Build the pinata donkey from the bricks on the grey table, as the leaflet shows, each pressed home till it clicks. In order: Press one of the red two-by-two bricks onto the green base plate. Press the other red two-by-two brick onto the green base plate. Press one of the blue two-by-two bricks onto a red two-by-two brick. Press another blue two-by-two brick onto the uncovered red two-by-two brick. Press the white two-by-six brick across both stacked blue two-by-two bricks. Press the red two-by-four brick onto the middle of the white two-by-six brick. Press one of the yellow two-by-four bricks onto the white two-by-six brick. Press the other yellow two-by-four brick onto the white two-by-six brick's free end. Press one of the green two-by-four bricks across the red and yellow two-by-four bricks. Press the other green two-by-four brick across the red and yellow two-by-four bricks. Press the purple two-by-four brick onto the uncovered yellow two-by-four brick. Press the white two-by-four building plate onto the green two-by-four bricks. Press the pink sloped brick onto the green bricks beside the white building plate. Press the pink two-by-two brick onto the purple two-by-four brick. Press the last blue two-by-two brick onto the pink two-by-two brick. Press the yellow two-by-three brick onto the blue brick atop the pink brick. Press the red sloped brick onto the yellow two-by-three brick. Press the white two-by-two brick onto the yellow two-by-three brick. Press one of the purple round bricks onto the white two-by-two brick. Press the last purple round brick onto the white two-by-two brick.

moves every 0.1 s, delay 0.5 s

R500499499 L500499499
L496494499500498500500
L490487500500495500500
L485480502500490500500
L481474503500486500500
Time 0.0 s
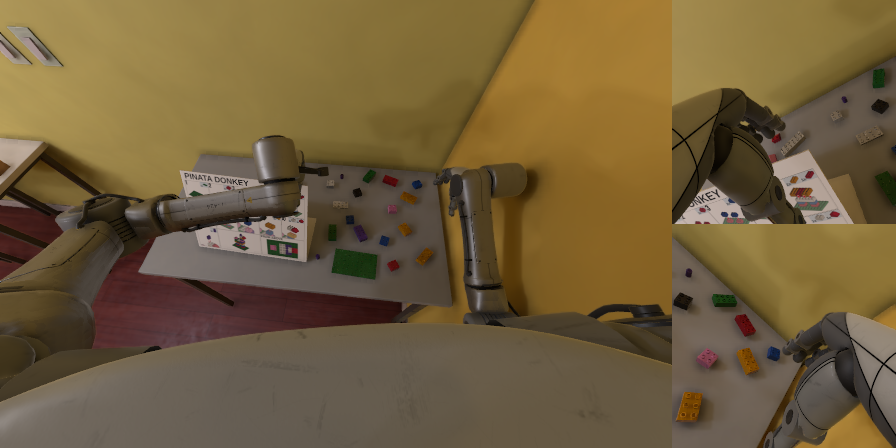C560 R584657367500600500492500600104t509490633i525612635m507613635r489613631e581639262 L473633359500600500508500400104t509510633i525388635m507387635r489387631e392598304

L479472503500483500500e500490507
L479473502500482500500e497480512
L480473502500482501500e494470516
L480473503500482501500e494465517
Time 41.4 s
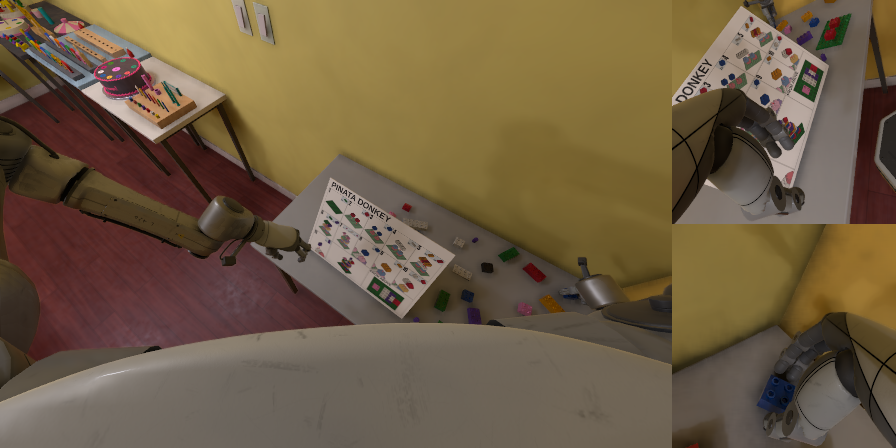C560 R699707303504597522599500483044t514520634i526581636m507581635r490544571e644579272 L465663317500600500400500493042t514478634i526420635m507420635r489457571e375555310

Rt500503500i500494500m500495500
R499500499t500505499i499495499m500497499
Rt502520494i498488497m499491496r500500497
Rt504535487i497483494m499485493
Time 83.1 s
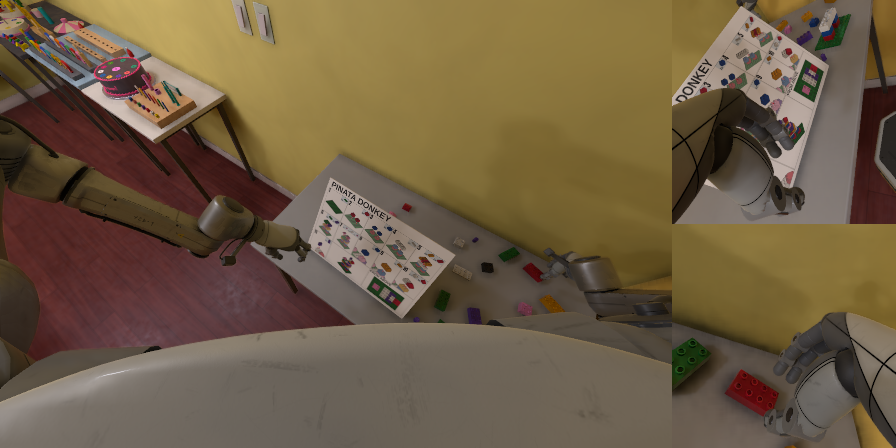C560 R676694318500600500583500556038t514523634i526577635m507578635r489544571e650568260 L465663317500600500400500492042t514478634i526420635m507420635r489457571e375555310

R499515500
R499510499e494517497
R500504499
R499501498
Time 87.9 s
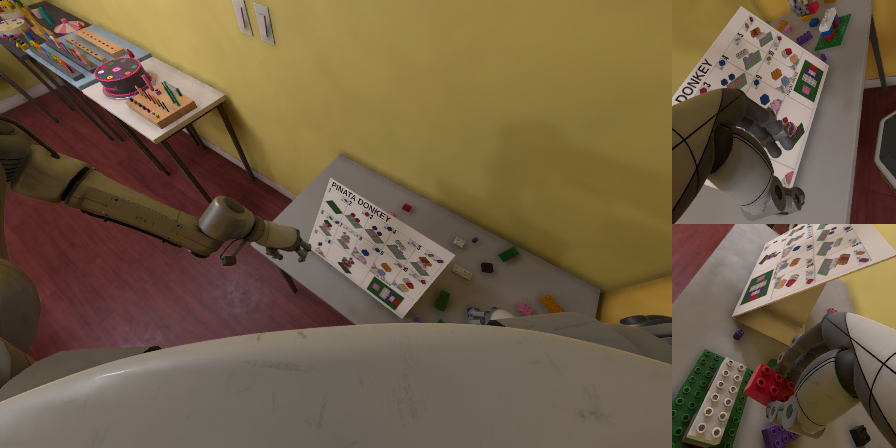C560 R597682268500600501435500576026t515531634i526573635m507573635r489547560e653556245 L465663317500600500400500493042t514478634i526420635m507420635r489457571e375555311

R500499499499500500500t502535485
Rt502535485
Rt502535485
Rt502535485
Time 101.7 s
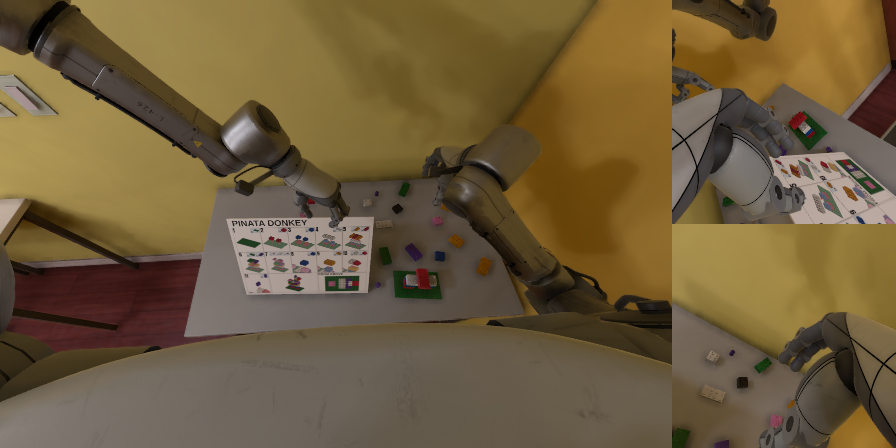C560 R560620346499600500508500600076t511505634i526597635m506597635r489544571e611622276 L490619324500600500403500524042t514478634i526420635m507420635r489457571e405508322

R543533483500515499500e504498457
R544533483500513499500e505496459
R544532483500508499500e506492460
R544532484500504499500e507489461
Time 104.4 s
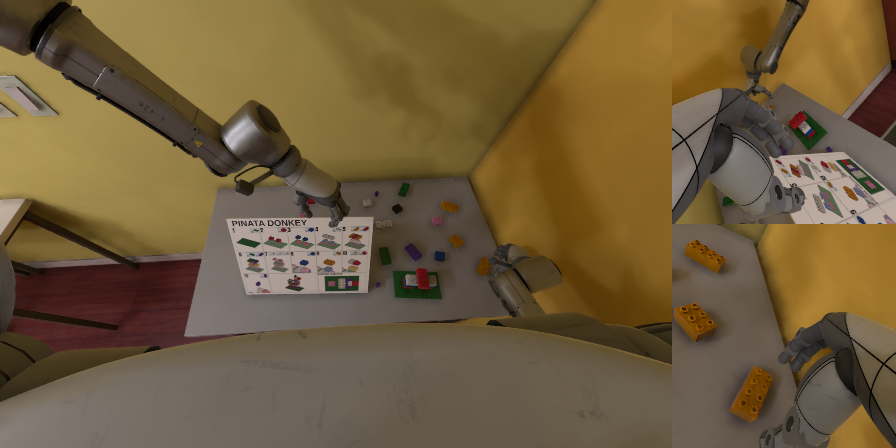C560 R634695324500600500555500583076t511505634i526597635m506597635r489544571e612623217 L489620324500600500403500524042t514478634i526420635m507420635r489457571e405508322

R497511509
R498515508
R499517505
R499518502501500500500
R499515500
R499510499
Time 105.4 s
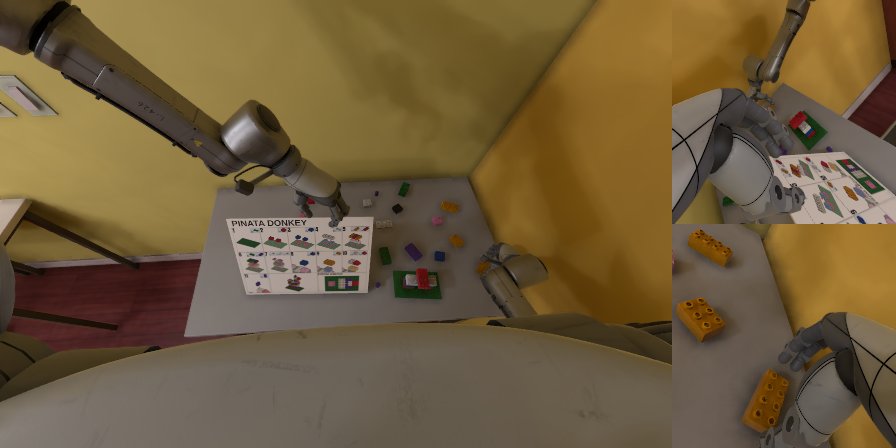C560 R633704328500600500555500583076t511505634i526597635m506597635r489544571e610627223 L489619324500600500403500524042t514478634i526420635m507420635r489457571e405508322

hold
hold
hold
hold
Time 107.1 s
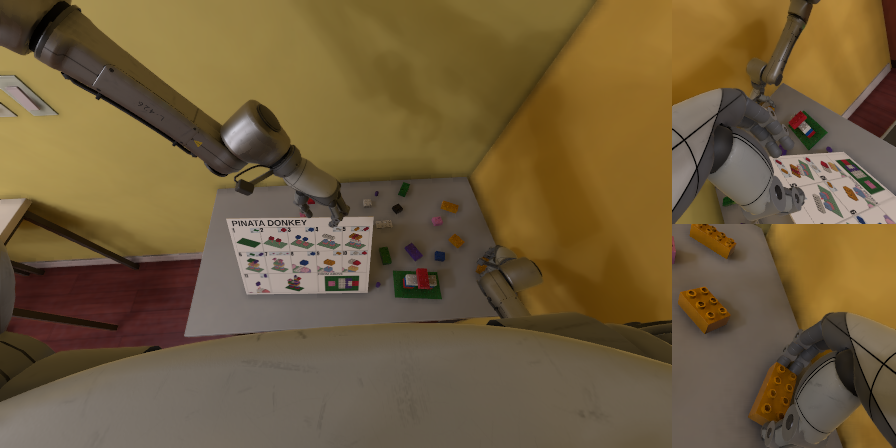C560 R633708328500600500556500583059t513513634i525588635m507588635r489544570e608628224 L489619324500600500403500524042t514478634i526420635m507420635r489457571e405508322

R477454492500491500500t502531494i499485498m500485497r500501497e522478484
R466459489500489500500t502528495i499486498m500486497r500501497
R457467486500487500500t502526496i499487499m499487498r500501498
R452474485499487501500t502525496i499488499m499488498r500501498
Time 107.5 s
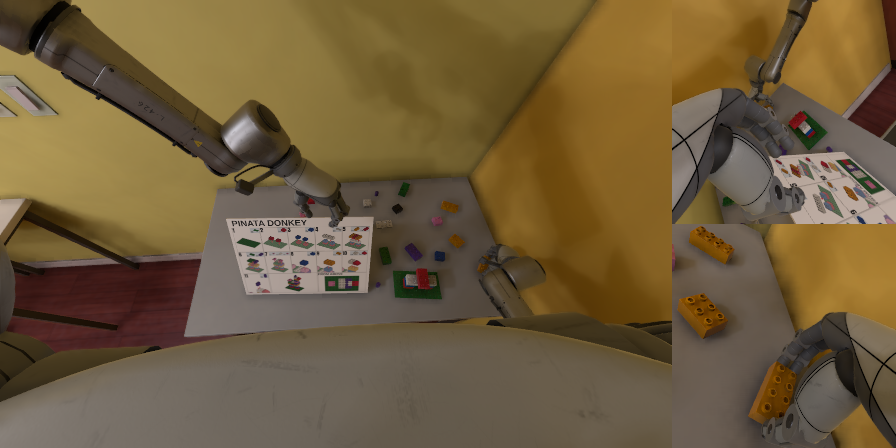C560 R633703328500600500555500583058t513514634i526588635m507588635r489544566e610626222 L489619324500600500403500524042t514478634i526420635m507420635r489457571e405508322

R449480484499486501500t502524496r500502499
R447485484500486501500t502528495i498486498m500486497
R446491484500486501500t503533493i498483498m500484496e497499492
R446496483500487501500t503537491i498481497m499482495e494502494
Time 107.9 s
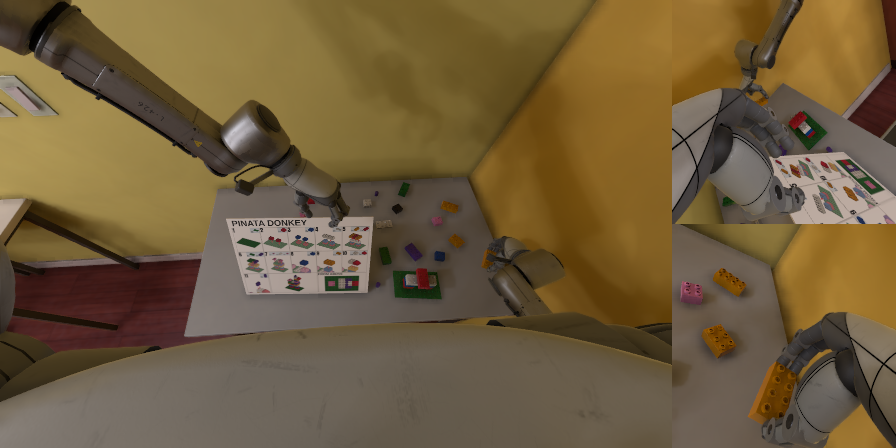C560 R624685325501600501545499589058t513514634i526588635m507588635r489545562e617619215 L489619324500600500403500524042t514478634i526420635m507420635r489457571e405508322

R449505484500488500500t503538491m499481495e488507495
R454513486500490500500t503538491e484511496
R468519490500493501500t503537491m500482496
R483521494500495501500t503535492i499482497m500483496
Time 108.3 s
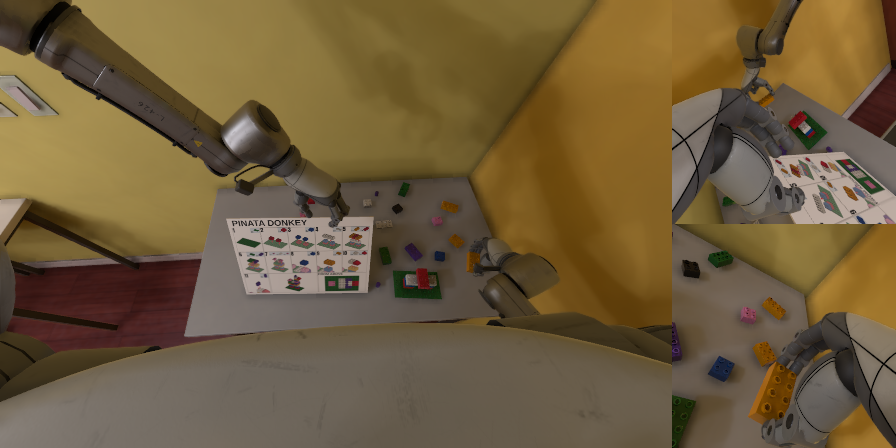C560 R604676319500600500526500596058t513514634i526588636m507588635r489547560e618616209 L489619325500600500403500524042t514478634i526420635m507420635r489457571e405508322

R494514497t503533493i499484498m499484497
Rt502531494m499485497
Rt502530494i498486498m499486497
Rt502529495
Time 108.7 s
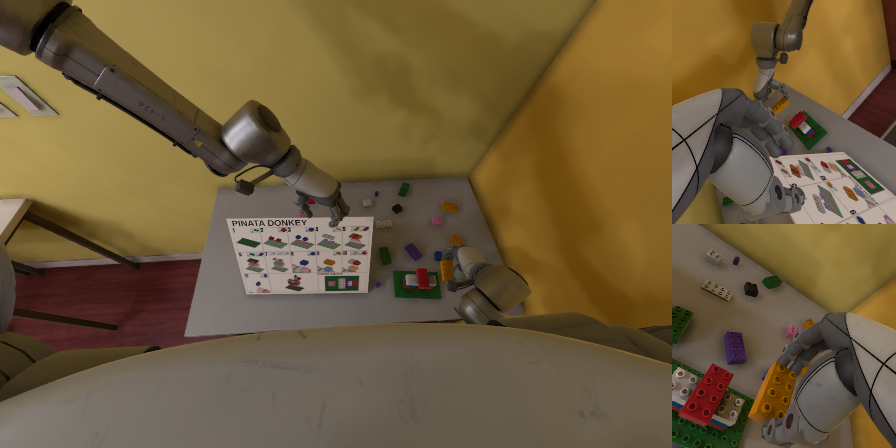C560 R583678313501600500510500600058t513514634i526587635m507588635r489547560e613618206 L489619325500600500403500524042t514478634i526420635m507420635r489457571e405508323

Rt502528495
R499501499499500500500t502528495
R500503499t502529494
R500508500t502530494
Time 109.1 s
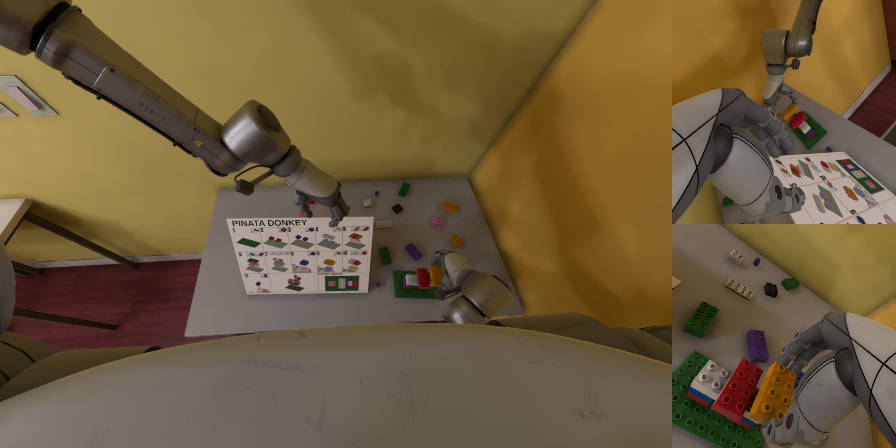C560 R578684311500600500505500600058t513514634i526587635m507588635r489547560e610620205 L489619325500600500403500524042t514478634i526420635m507420635r489457571e405508322

R499511499500500499500t503532493i499484498m500485496
R498511499t503534493i499483498m500484496
R498509499t503534493
R499507499t503534493
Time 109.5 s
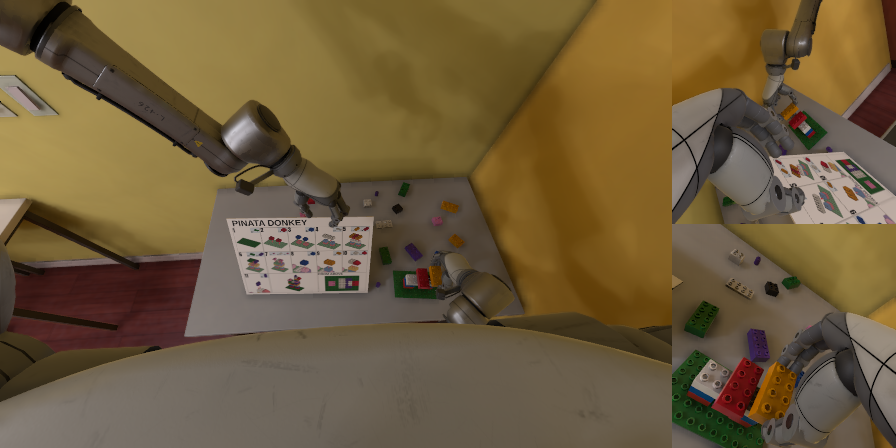C560 R578685311500600499505501600058t513514634i525588635m507588635r489547560e610620206 L489619325500600500403500524042t514478634i526420635m507420635r489457571e405508323

R499505499t503533493
Rt503532493i498484498
R500500499t503532494m499485497
Rt503531494i499485498
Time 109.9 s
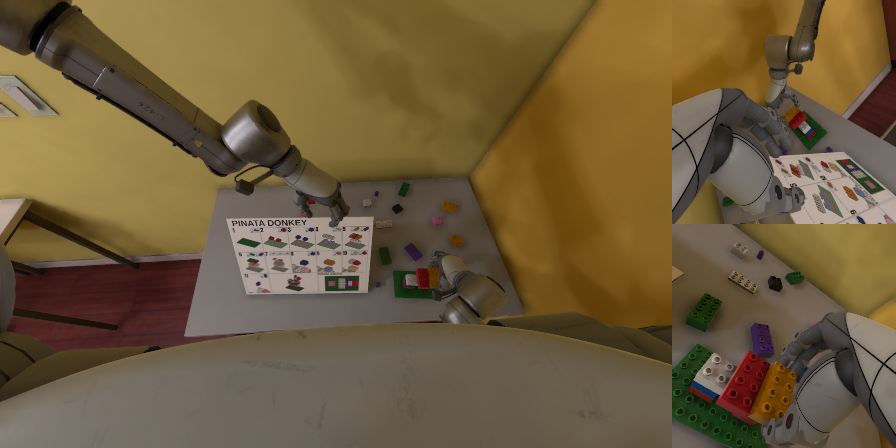C560 R578689311501600499505501600058t513514634i526588635m507588635r489547560e608622206 L489619325500600500403500524042t514478634i526420635m507420635r489457571e405508322

Rt503531494
Rt502531494
R500502499t502531494
R500504499t502531494
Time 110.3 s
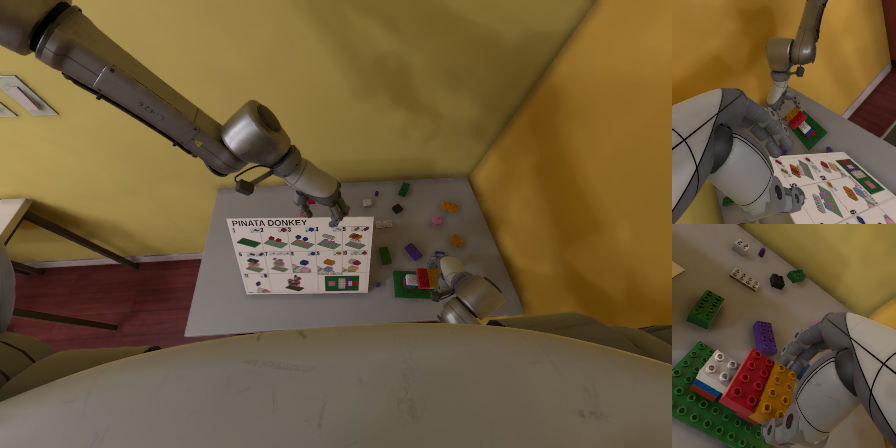C560 R578691311501600499505501600058t513514634i526587635m507588635r489547560e607622206 L489619325500600500403500524042t514478634i526420635m507420635r489457571e405508323

R500506498t502531494
R500508498t502531494
R501508498t502530494
R501510498t503531494
Rt503532494
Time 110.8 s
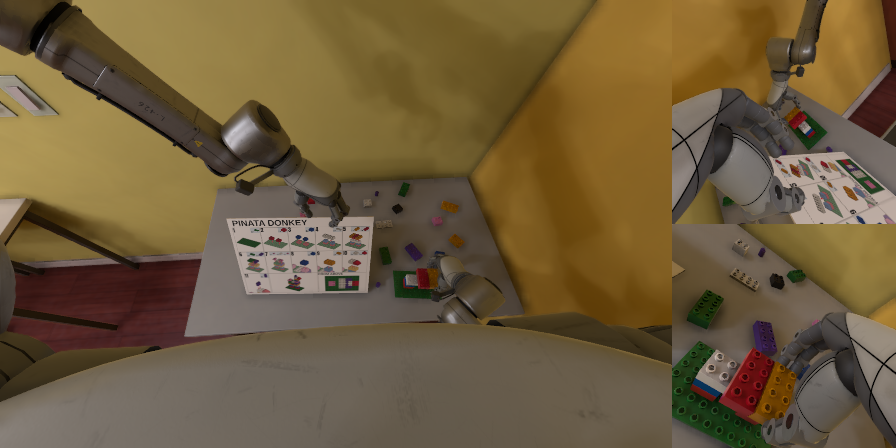C560 R578691311501600499505501600058t513514634i526587635m507588635r489547560e607622206 L489619325500600500403500524042t514478634i526420635m507420635r489457571e405508323

Rt503534493i498484498m500484497
Rt503536492i498483498m500483496
Rt503536492
R501508498t502528495i499487498m499487497
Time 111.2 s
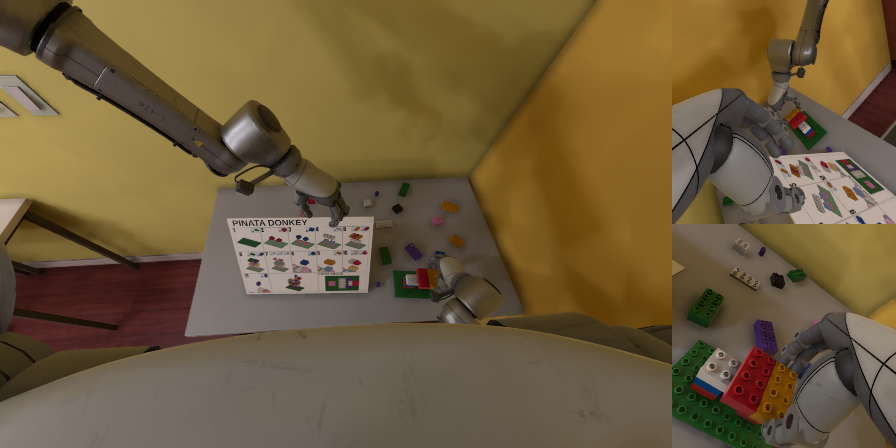C560 R579692312501600500505500600058t513514634i526587635m507588635r489547560e607623206 L490620325500600500403500524042t514478634i526420635m507420635r489457571e406509323

R500503498t501510500i500496500m500496500
R500497498t500499500i500501500m500500501
R500497499m500501500
Rt500499500i500501500
R499498498m500501500
R499496498t500498500i500503500m500503500 L498497498
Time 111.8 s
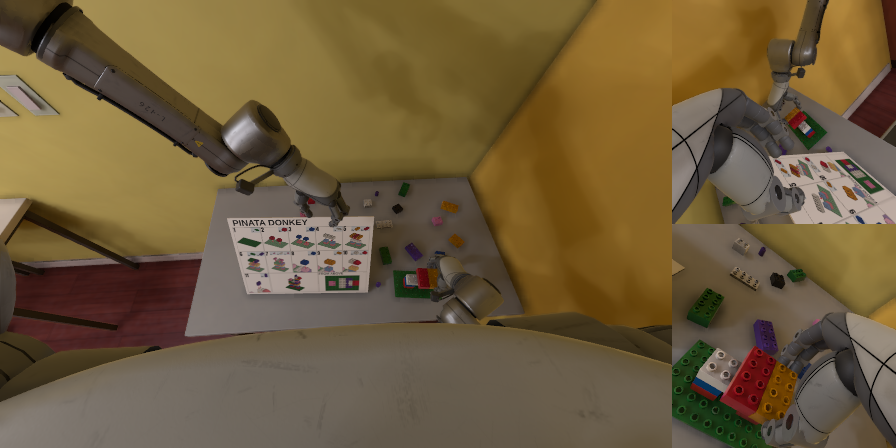C560 R579692312501600500505500600058t513513634i526587635m507587635r489547560e607623207 L490620325500600500403500524042t514478634i526420635m507420635r489457571e406509323

R499489499t499494500i500506500m500507500r500499503 L499490499
R500480501501500500500i500506500r500497506 L499480499
R503471510501501500500t499497500m500504500r500497507 L500467499
R507466519500503500500r500498507e518497521 L500457498
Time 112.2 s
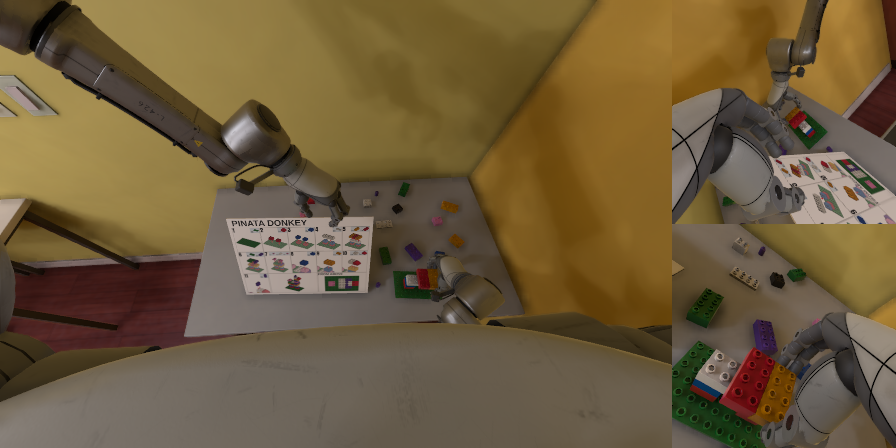C560 R578692311501600499505501600062t512511634i526589635m507589635r489547560e607622206 L489619325500600500403500524042t514478634i526420635m507420635r489457571e405508322

R510465528500504500500t500501500 L500453498
R511465534500505500500r500500503 L499455499
R511466537500506500500 L499463499
R511466538500506500500r500500501 L499473499
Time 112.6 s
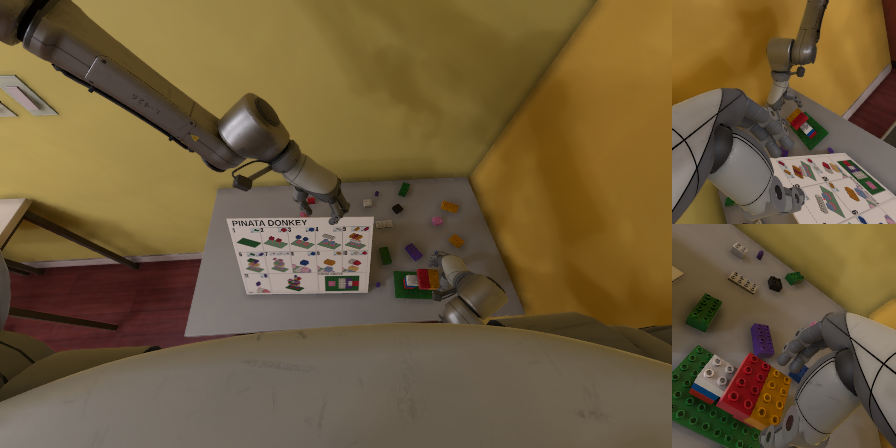C560 R578687311501600500505500600073t511506634i526594635m507595635r489546563e608621205 L489615325500600500403500524042t514478634i526420635m507420635r489457571e405504321

R509466537500506500500 L499486499
R508464536500506500500
R506463535501506500500
R505462534501506500500
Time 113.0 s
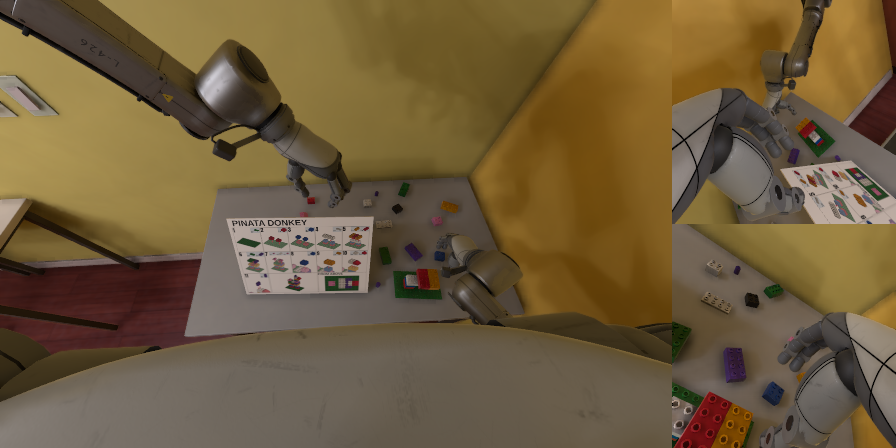C560 R582673323500600500511500599074t511506634i526595635m507596635r489543570e615621217 L489597325500600501403500524042t514478634i526420635m507420635r489457571e405488312

R503460531500505500500e506494548
R501458528500503499500
R498457525
R495459521
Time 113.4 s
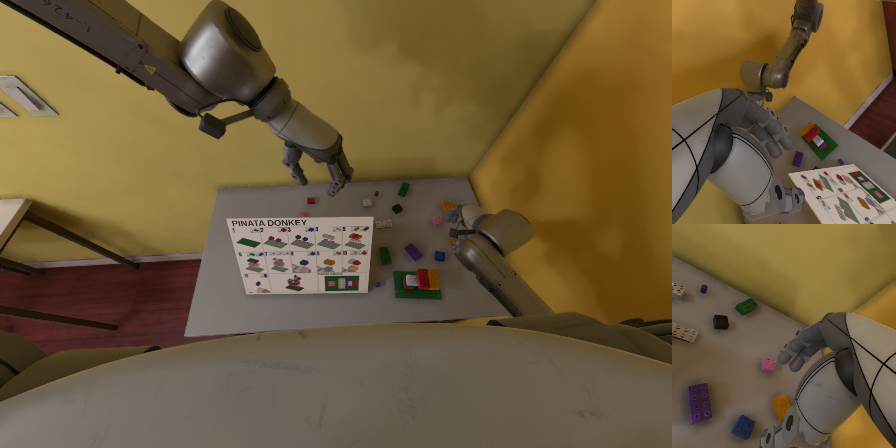C560 R587659339500600500520501598074t511506634i526595635m507596635r489543571e618623235 L489589325500600500403500524042t514478634i526420635m507420635r489457571e406482307

R494466513500500500500
R494475506
R496486502
R498494500
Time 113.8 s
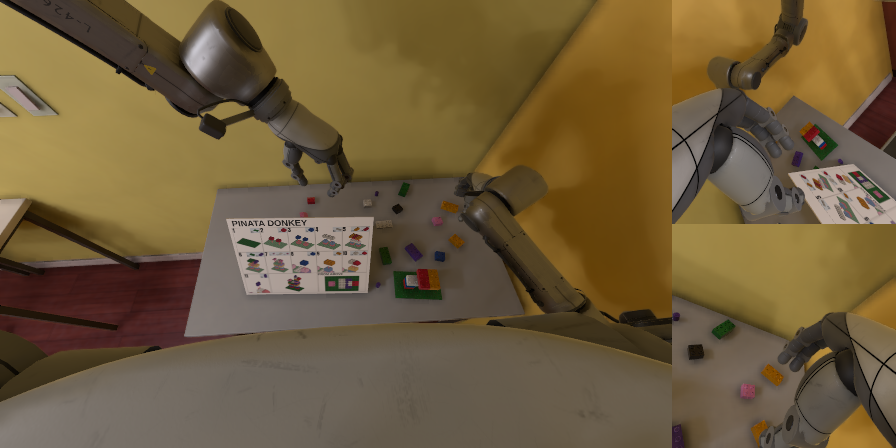C560 R588642353500600500527500596074t511506634i526595635m507596635r489543571e620621253 L490589324500600500403500524042t514478634i526420635m507420635r489457571e406482307

hold
hold
hold
L498499499
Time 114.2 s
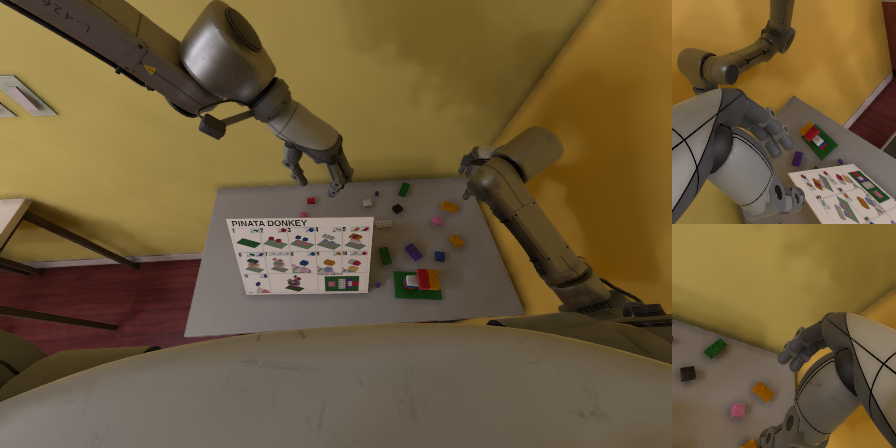C560 R587628359500600500527500596074t511506634i526595635m507596635r489543571e621617266 L490590324500600500403500524042t514478634i526420635m507420635r489457571e406482307

R498500499
hold
hold
hold
R499500499 L499501498
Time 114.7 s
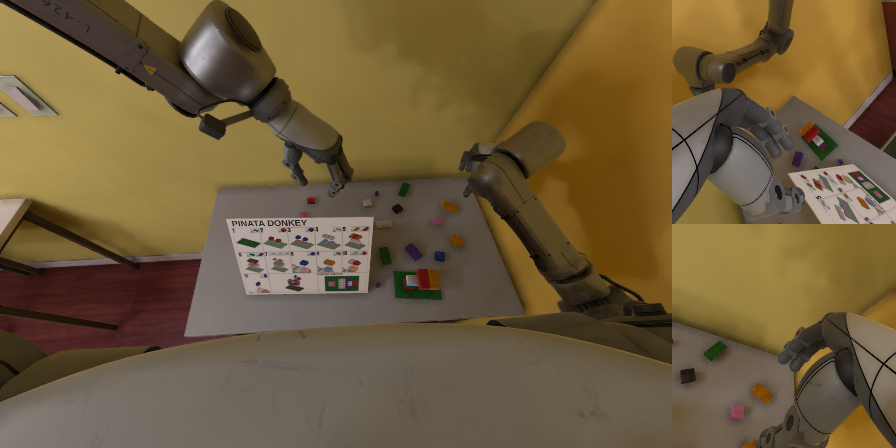C560 R586627360500600500527500596074t511506634i526595635m507596635r489543571e620617267 L489589324500600500403500524042t514478634i526420635m507420635r489457571e406482307

R499503499e501504502 L499504498e500507502
R499508498e501509502 L499509499e500512501
R499513498e500515502 L499513499e500516501
R499518499e499519502 L499517499e500519501
R499522499e499521501 L499522499e500523502
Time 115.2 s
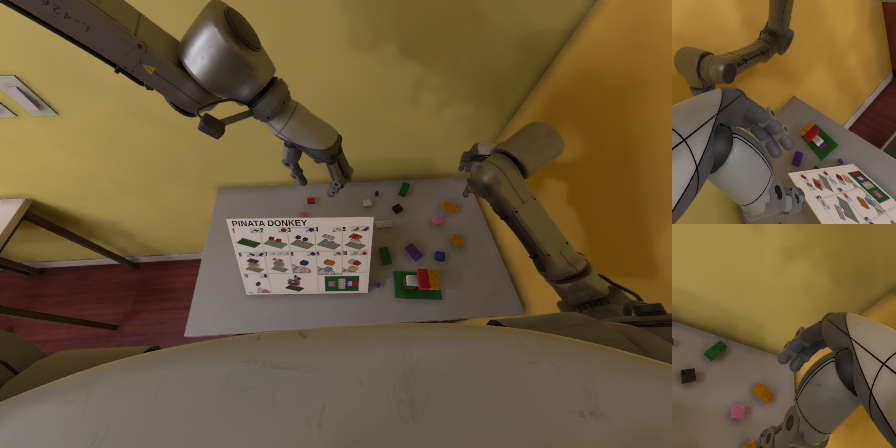C560 R586627360500600500527500596074t511506634i526595635m507596635r489543571e620617267 L489589324500600500403500524042t514478634i526420635m507420635r489457571e406482307

R499525499e499523499 L499526499e500527504
R499524499e499523500 L499525498e500526504
R499523499e499522500 L499523498e500524502
R499519499e499521502 L499520498e501521501
